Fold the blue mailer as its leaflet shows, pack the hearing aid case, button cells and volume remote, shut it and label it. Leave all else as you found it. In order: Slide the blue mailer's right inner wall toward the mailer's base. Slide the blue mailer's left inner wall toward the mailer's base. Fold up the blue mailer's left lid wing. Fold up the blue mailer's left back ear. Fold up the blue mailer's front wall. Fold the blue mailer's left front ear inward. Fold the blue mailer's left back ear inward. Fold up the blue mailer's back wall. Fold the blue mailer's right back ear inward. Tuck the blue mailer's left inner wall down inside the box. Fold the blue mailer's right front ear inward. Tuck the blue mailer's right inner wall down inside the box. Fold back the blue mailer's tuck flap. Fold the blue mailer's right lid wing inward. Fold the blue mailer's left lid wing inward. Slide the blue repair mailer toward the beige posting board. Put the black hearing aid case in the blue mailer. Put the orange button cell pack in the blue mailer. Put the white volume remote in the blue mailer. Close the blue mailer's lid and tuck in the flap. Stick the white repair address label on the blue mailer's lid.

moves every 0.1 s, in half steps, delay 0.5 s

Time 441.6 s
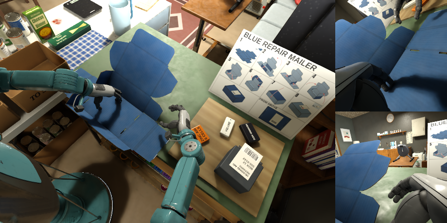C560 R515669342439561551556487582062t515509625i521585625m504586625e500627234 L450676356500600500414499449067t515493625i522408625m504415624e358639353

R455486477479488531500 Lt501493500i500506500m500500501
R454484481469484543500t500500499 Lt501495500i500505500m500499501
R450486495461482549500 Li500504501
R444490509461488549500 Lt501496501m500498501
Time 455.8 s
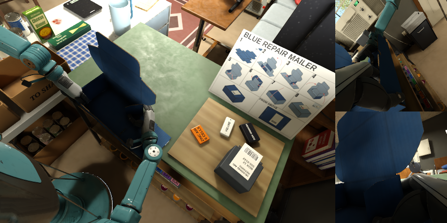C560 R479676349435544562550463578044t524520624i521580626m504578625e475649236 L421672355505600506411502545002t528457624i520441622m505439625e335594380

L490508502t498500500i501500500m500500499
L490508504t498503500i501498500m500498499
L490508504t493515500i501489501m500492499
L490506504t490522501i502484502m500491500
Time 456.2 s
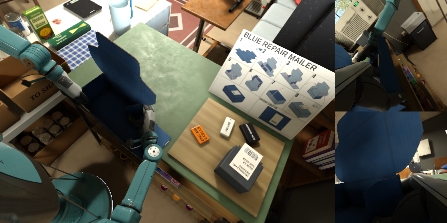C560 R479676349435544562550463578044t525520624i521580626m504578625e475649235 L421672355505600506411502546004t530458624i519440622m504438625e335593380

L494506502502502500500t484519500i502484502m500493500
Lt491506500i503488501m499496500
Lt495499500i502493501m499499500
Li502497501
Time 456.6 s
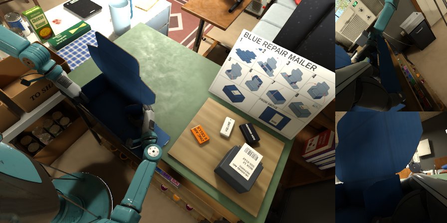C560 R479676349435544562550463578045t525519624i521580626m504578625e474649236 L420672355504600506412501547006t531458623i519438623m505436625e335593380

Li501501501m500502501
Li501503501m500503501
Lt500499500i500504500m500504500
Li500505500
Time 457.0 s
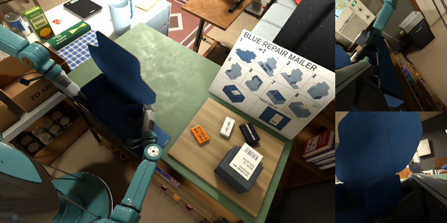C560 R479676349435544562550463578045t525519624i521580626m504578625e474649236 L418673356504600507412500547042t516479624i521418625m504425625e334593380

Li500505499m500504499
Li500505500
Li500504500
Li500503500m500504500
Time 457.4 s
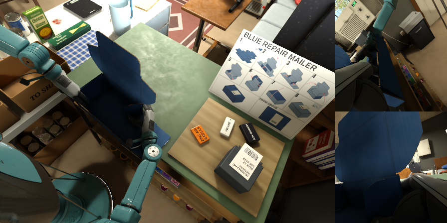C560 R478676349435544562550463578045t525519624i521580626m504578625e474649236 L418673356504600507412500547041t515476624i522415626m504424625e334593380

hold
Li500502500
hold
Lm500503499
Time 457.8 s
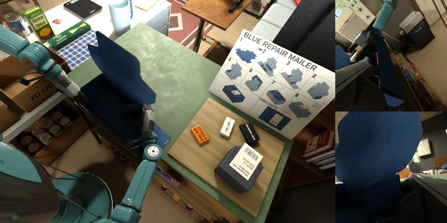C560 R479676349435544562550463578045t525519624i521580626m504578625e474649236 L419673356504600507412500547036t515475624i521421626m504427625e334593380

hold
Li501501500
hold
L498504500500502500500
L506504510500510500500m501502499
L517506522502520500500
L525506531502524500500m500502499
L527504531500524498500
L519500522500518498500i499501500
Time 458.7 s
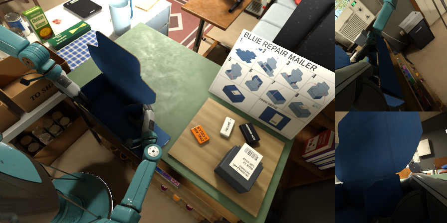C560 R478676349435544562550463578045t525519624i521580626m504578625e474649236 L419673356504600507412500547035t515475624i521423625m504428626e334593380

Li499502500
L504500502i500503500
Li500502500m500501500
Lt500497500i500505500m500499500
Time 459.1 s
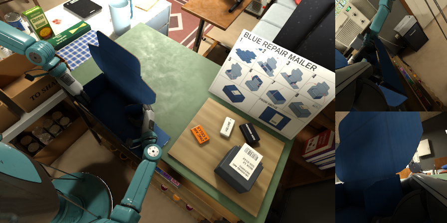C560 R478676349436544563550463578045t525519624i521580626m504578625e474649236 L421674360504600507418499557034t515475624i522424626m505429625e338593380

Li500505500
Li500505500
Li500502499m500501500
Lt501490497i499508498m500504499
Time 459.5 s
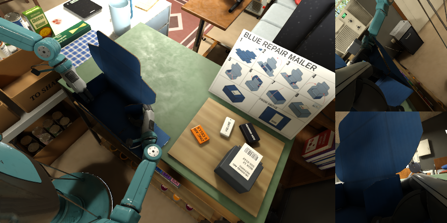C560 R478676349436544563550463578045t525519624i521580626m504578625e474649236 L423673363505600506422500563033t515475624i521426625m504429625e340595380

Lt502479493i499515496m500508498
Lt502475490i499518494m500509497
Lt501484494i500515495m500506498
Lt501489497i500511497m500504499
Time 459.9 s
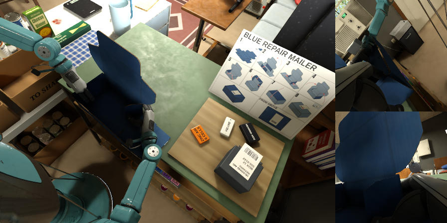C560 R478676349436544563550463578045t525519624i521580626m504578625e474649236 L424674362505600506422500563029t515473624i521429626m504428625e340595380

Lt501489497i500510498m500503500
Lt502482493i499514496m500505499
Lt502480491i499515494
Lt502479490i499515494m500505498
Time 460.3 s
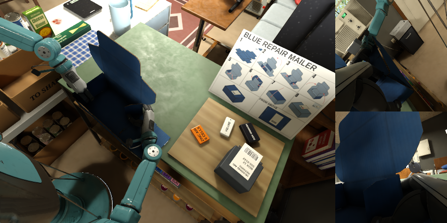C560 R479676349436544563550463578045t525519624i521580626m504578625e474649236 L424674363505600507422500563014t516463621i521434624m504433624e340595380

Lt502478490i500515494m500507498
hold
Li500516494
Lt502477489i499517494m500506498
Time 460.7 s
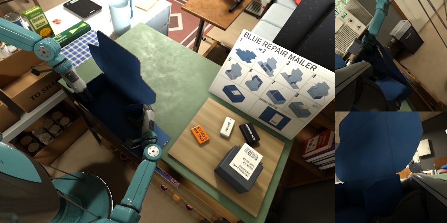C560 R479676349436544563550463578045t525519624i521580626m504578625e474649236 L423674363505600507422500563009t516461622i521438624m504436624e340595380

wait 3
L502498500
L502496500t501479490i499514494m501505498
Lt500484493i500511495m501503499
L504494500t500489496i500507497m500502499
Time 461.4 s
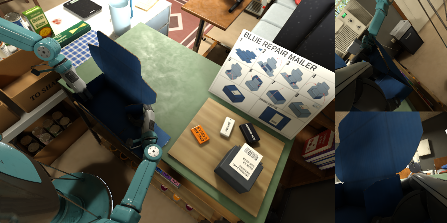C560 R479676349436544563550463578045t525519624i521580626m504578625e474649236 L423674363505600506422500563004t517459622i521441624m504440623e340595380

L504490502t500496499i500503499m500501500
L504482504498500498500t500501500i500499500m499500500
L508454512492500488500m500499499
L509428520485500480500t500501499i500498500m500498499e466490499
L499422526485500480500t500500499i500498500m500497500
L491438528490500486500
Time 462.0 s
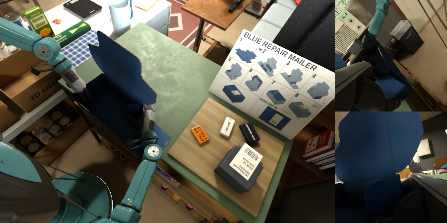C560 R479676349436544563550463578045t525519624i521580626m504578625e474649236 L423673363505600506422500563004t516460622i521441624m504440624e340595380

L489478522494500492500
L492512512t500502500m500501500
L496526504t499505502i500500501m500501501
L500522500502500502500t499508502i500496501m500497501
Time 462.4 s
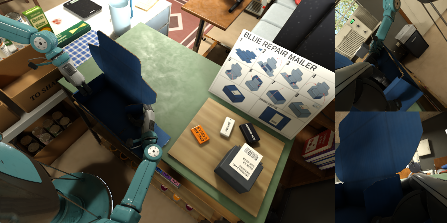C560 R479676349436544563550463578045t525519624i521580626m504578625e474649236 L425664364513599501423509563009t516463622i521439624m504439623e335593380

L514500490510500502500t499508502i500494502m500496501
L533476475520500501500t500506501i500493502
L559474458530498499500t500506501i500489502m500496501
L567488452536496499500t500503500i500498500m500498500e576442510
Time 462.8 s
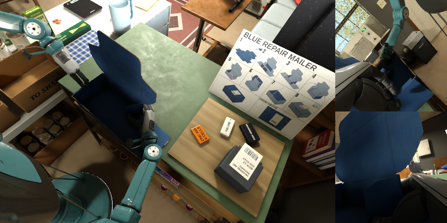C560 R479676349436544563550463578044t525520624i521580626m504578625e474649236 L423657368520598496424518562011t516463622i521438624m504436624e330594379

L555504459528498497500t500506500i500496499m500494500e570456506
L539512471520500495500t500502500i500501499m500498500
L526522481512500496500t500507500i500495500m500494500
L522526487508500498500t500503500i500498500m500498500
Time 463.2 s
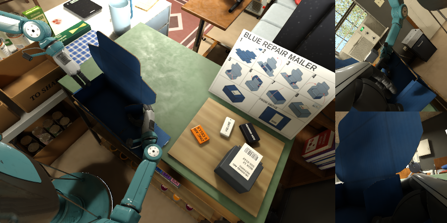C560 R479676349436544563550463578044t525520624i521580626m504578625e474649236 L425656367520598500424516563022t515471624i521435625m504434625e332591380

L518532494506498498500t500507500i500493500m500493500
L514534496504500498500t500502500i500498500m500498500
L508532498502500498500t500507500i500494500m500494500
L506530500t500502500i500498500m500498500
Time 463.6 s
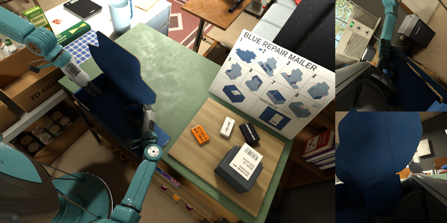C560 R479676349436544563550463578044t525520624i521580626m504578625e474649236 L438655359522595522423503564034t515477624i521428625m504429625e345583381

L506528500500500498500t500507500i500493500m500493500
L506528500t500502500i500498500m500498500
L506530500502500498500t500507500i500494500m500494500
L506530500t500506500i500495500m500495500
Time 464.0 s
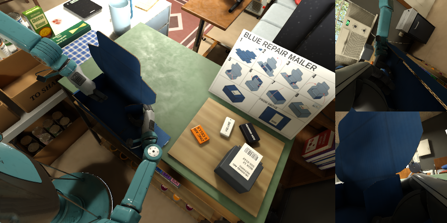C560 R479676349436544563550463578044t525520624i521580626m504578625e474649236 L441660357523594527423501563044t515482624i521424625m504423625e350588381

L504534498500502498500
R500506500 L504536500
R504484506494504504500 L502542500502500500500
R508460514484510514500 L502542500502500502500
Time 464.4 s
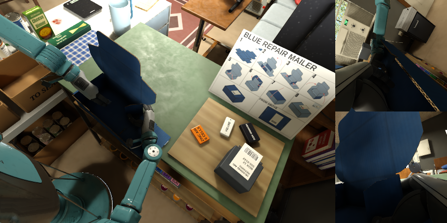C560 R479676349436544563550463578044t525520624i521580626m504578625e474649236 L443667356524593527423502564056t515488624i521418625m504418625e352592380

R513462522471512531500e592436500 L500530500
R515486530463512543500t498495500i500503500m500505500e603418525 L498530504i501497500
R523502543469510535500t500495500i500504500 Lt502498500
R521504549482506518500t500496500i500503500m500504500 Li503495501
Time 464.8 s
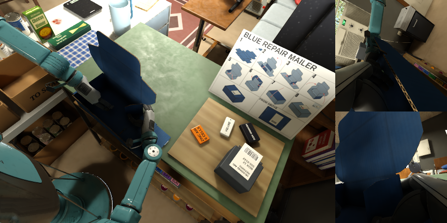C560 R479676349436544563550463578044t525520624i521580626m504578625e474649235 L444674356525593527423502564066t515494624i521413625m504413625e353597379

R513502538 Lt503497501
R506502516498500502500t501500500 Lt503497501i503494501
R504502504t501501500 Lt503496501i504494501
Rt501502500 Li504493501
